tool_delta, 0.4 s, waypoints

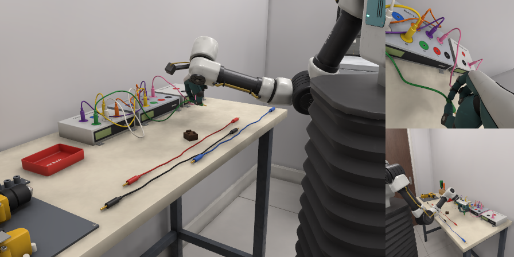R 8 338 1203, 15 98 15, -36 -9 93, 1, tips 18 35 106, 20 57 108, 7 45 63, -11 43 56, -22 42 51. Base. Camera 390, 0 33 94, 100 1 0

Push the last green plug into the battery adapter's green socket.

R538536467497534511499t501509496i501492496m500500500r500500500l501500501 B500500500
